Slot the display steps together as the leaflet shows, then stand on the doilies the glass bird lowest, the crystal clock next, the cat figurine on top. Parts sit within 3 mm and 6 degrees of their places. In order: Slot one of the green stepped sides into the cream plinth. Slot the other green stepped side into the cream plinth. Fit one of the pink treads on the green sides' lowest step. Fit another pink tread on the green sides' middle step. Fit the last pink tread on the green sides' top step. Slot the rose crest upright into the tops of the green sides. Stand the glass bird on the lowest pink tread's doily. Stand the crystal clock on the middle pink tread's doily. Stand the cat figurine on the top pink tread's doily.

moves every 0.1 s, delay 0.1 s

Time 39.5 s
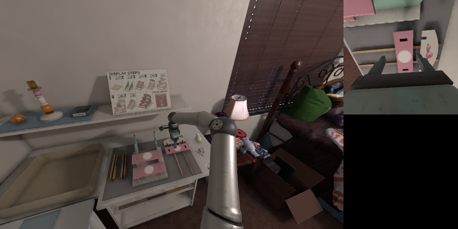C531 R509669412500600500474500597084e555580342

R514526509
R506519504
R501510501
R500503500
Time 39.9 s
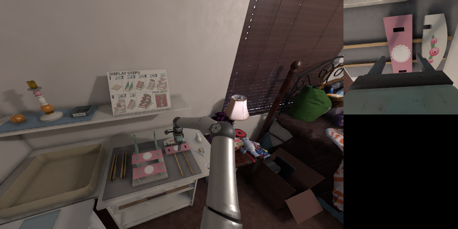C531 R514679416500600500474500596084e556585344

hold
hold
hold
R500509500
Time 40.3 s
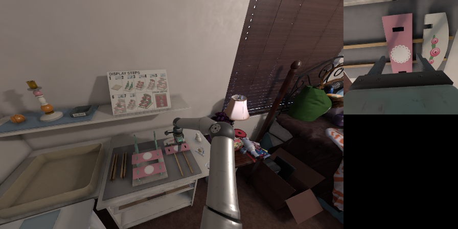C531 R514680416500600500474500597084e556585344

R500517500
R499519500
R499515500
R500510500
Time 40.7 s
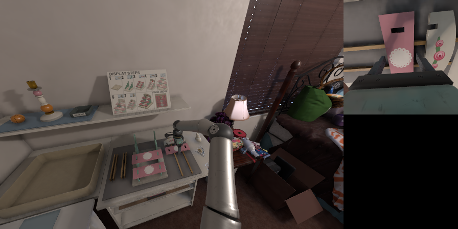C531 R514687416500600500474500596084e556589346

hold
hold
hold
R500500500500500500460
R500500500500500500460
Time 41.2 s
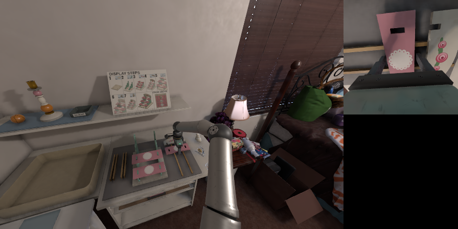C531 R514688416500600500474500596082e556589346

R500500500500500500460
R500500500500500500490
R500500500500500500490
R500500500500500500490
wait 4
R500489500
R499476498e504489494
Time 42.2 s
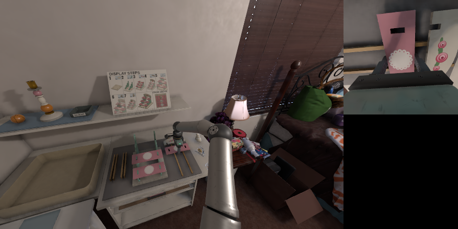C531 R514686416500600500474500596069e556588345

R494464494500500501500
R489457489
R486451486499500501500
R484449485499500502500
